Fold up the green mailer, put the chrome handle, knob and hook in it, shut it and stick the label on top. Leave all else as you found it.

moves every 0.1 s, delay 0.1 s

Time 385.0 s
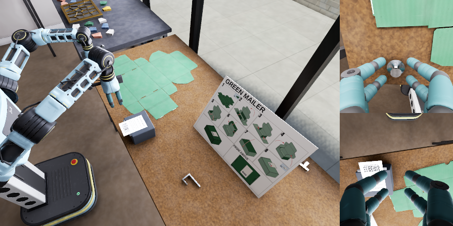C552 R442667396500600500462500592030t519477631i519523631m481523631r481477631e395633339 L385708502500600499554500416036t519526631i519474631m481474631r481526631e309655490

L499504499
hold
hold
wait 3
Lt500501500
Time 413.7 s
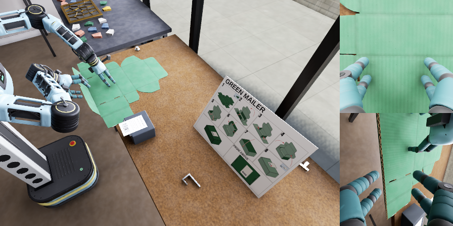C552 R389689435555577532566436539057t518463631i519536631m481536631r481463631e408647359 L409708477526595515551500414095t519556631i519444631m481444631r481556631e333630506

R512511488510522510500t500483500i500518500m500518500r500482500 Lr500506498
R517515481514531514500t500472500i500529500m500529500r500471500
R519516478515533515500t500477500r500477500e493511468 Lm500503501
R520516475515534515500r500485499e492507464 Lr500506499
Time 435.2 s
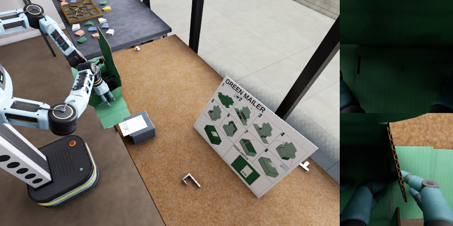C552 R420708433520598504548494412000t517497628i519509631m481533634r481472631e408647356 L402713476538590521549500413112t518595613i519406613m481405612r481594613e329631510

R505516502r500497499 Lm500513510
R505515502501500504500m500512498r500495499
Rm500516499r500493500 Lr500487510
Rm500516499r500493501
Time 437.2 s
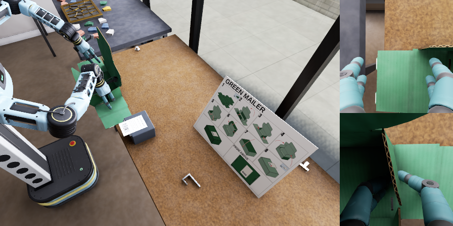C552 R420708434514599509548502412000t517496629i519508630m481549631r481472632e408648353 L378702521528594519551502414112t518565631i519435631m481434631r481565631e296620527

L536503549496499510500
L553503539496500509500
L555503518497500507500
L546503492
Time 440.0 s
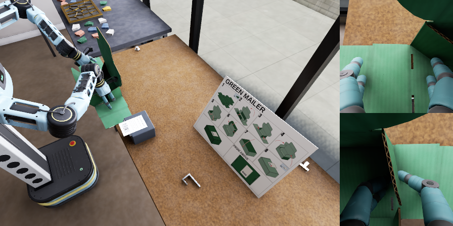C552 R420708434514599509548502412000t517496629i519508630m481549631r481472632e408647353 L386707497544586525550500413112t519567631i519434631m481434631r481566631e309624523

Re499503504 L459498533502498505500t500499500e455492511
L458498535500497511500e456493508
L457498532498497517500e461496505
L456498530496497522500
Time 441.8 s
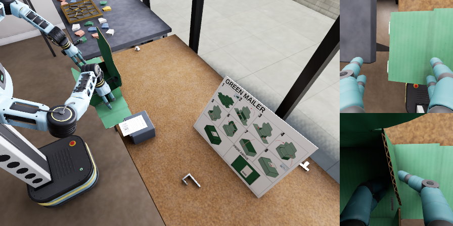C552 R420708434514599509548502412000t517496629i519508630m481549631r481472632e408647353 L359705515519595523552510415112t519566631i519434631m481434631r481566631e285622528

hold
L482500497500502500500
L461500494500503499500
L447505491501504493500
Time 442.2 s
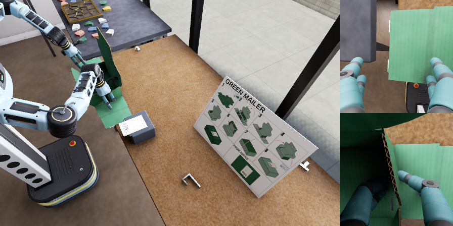C552 R420708434514599510548502412000t517496629i519508630m481549631r481472632e408647353 L357705514520595523551510415112t519566631i519434631m481434631r481566631e284622528

L450513488502503487500
L472519479501503485500
L496519471499502488500e488513495
L513510471497502494500
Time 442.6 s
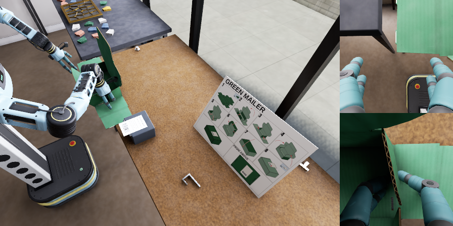C552 R420708434514599509548502412000t517496629i519508630m481549631r481472632e408647353 L342709510534591524549504413112t519566631i519434631m481434631r481566631e261626524

L521499477496502499500
L527492492496501503500
L532490503497500505500
L537492507497500506500
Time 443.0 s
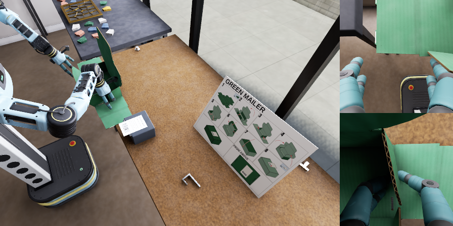C552 R420708434514599509548502412000t517496629i519508630m481549631r481472632e408647353 L348709503536591519547500412112t519566631i519434631m481434631r481566631e267628526

L539492504496500507500t499500501
L540493498496500507500
L539494492496500508500
L537495486496500508500
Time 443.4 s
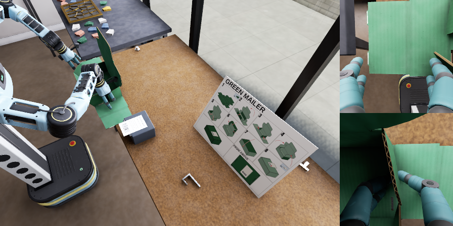C552 R420708434514599509548502412000t517496629i519508630m481549631r481472632e408647353 L360707504528595515547500412112t518566632i519434631m481434631r481566631e281626528

L535496481496500507500
L531498476496500506500t501501499e544495493
L529500473497500505500e542496491
L523501471498500504500e537498490
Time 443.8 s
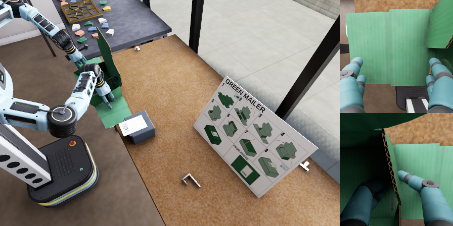C552 R420708434514599509548502412000t517496629i519508630m481549631r481472632e408647353 L371705497520597511547500412112t518566632i519434631m481434631r481564632e297625527

L518502470498500503500
L510503471r500504498
L505503475499500501500r500505498
L501502486
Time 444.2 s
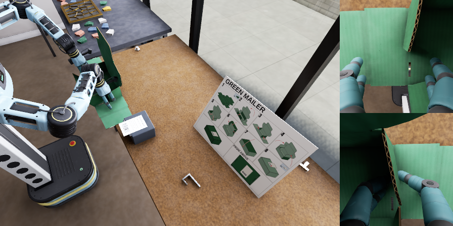C552 R420708434514599509548502412000t517496629i519508630m481549631r481472632e408647353 L376706488517598509547500412112t519566631i519434631m481434631r481564632e308625523

L500501499
L497500519
L493498535
L482497546
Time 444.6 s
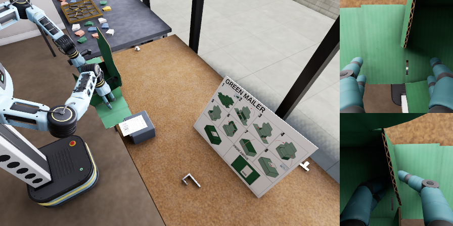C552 R420708434514599509548502412000t517496629i519508630m481549631r481472632e408647353 L375706488517598509547500412112t519566631i519434631m481434631r481568630e309625523

L471497547
L458499538r500499500
L449502524501498500500
L446502501503495498500r500498501
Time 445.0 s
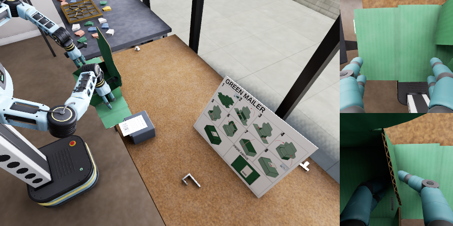C552 R420708434514599510548502412000t517496629i519508630m481549631r481472632e408647353 L364705503517598509547500412112t519566631i519434631m481434631r481567631e293625527

L450502480505492494500
L467507470506490492500
L485514466506490491500e505508500
L507512456504493493500
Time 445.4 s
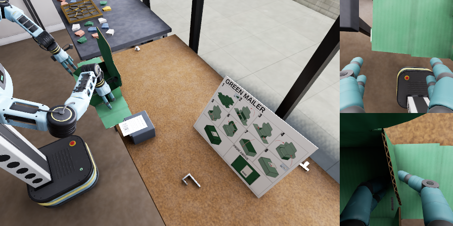C552 R420708434514599509548502412000t517496629i519508630m481549631r481472632e408647353 L349706498523596516555501417112t519566631i519434631m481434631r481566631e276626528

L521505442503496496500
L525496431
L523489427e582510483
L516485429499500500500e575506476
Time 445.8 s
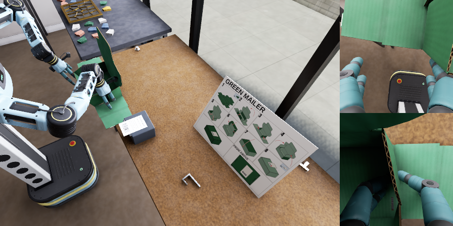C552 R420708434514599509548502412000t517496629i519508630m481549631r481472632e408647353 L354707479527594521560501420112t519566631i519434631m481434631r481566631e294630527

L512484434e569500471
L516487441
L523491445
L529495448
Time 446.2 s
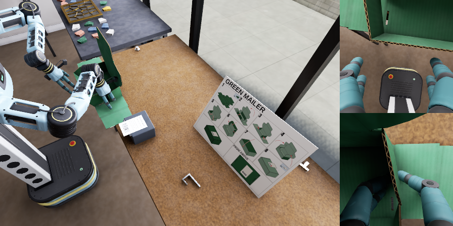C552 R420708434514599509548502412000t517496629i519508630m481549631r481472632e408647353 L359702457528594521560500420112t519566631i519434631m481434631r481566631e319631517

L530496452
L522497467
L513499483
hold
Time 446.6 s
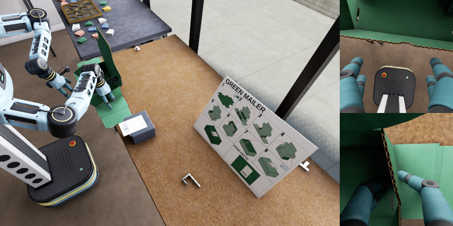C552 R420708434514599510548502412000t517496629i519508630m481549631r481472632e408647353 L367701442527594521560501420112t519566631i519434631m481434631r481566631e334634504

hold
hold
hold
hold
hold
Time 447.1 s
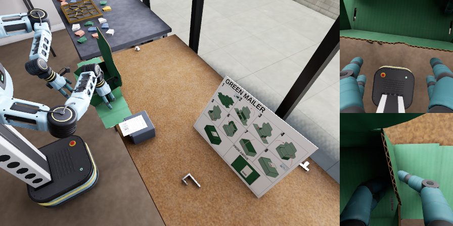C552 R420708434514599510548502412000t517496629i519508630m481549631r481472632e408647353 L367701442528594520559500420112t519566631i519434631m481434631r481566631e335634503

L501500502
hold
hold
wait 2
L511500504
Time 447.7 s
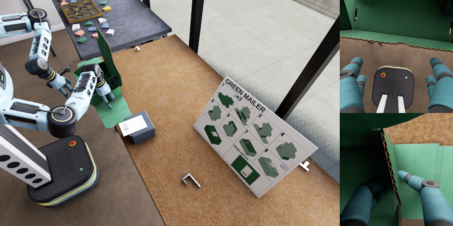C552 R420708434514599510548502412000t517496629i519508630m481549631r481472632e408647353 L367700442528594520559500420112t519566631i519434631m481434631r481566631e335634504

L519499507500499500500
L524499510
L523499510500499500500
L520500509500499500500
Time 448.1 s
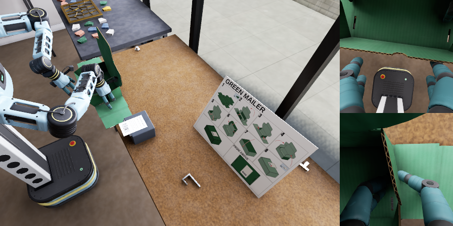C552 R420708434514599510548502412000t517496629i519508630m481549631r481472632e408647353 L373700444527594521560500420112t519566631i519434631m481434631r481566631e335633504

L516500508
L511501506
hold
Lt500499500
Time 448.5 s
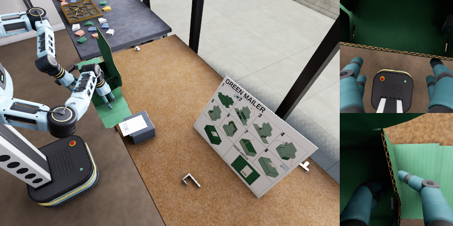C552 R420708434514599510548502412000t517496629i519508630m481549631r481472632e408647353 L377700446527594521560500420112t518566631i519434631m481434631r481566631e334633504

hold
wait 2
Rm500485501r500497498 Lt501499501
Rm500484501r500495498
Rm500484501r500494498
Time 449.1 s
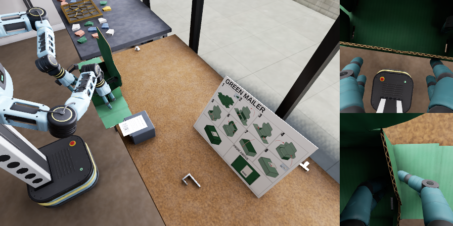C552 R420709433514599509548501412000t517495629i519508630m481548631r481470631e408647353 L377700447528594521560500420112t518566631i519434631m481434631r481566631e334633504

Rm500484500r500495498
Rm500484500r500497499
Rr500501500
Rr500504501
Lt501500500
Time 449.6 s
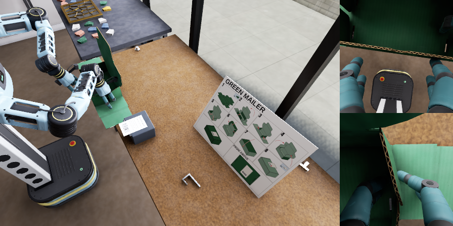C552 R421709433516598507548499413000t517495629i519507630m481544631r481466629e408647354 L377700447528594521560500420112t518566631i519434631m481434631r481566631e334633504

Rr500506502
Rr500506502
hold
Rm500489500r500504501
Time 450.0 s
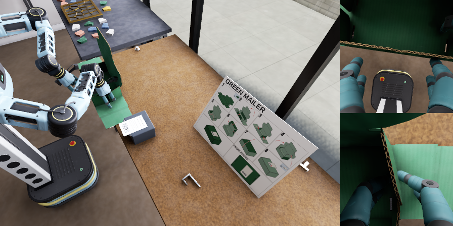C552 R420709433515599508549500413000t517495629i519507630m481540631r481468631e408647354 L377700447528594521560500420112t519566631i519434631m481434631r481566631e334633504

Rm500488499r500506500
Rm500487499r500508500
Rm500487499r500510500
R502512500m500489499r500511500
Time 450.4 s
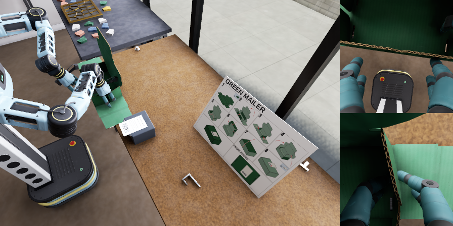C552 R420709433515599508548500413000t517495629i519507630m481535631r481468631e408647353 L377700447528594521560500420112t519566631i519434631m481434631r481566631e334633504

Rm500489499
R502512499
Rm500493499r500501500
Rm500493498 Lt501500500
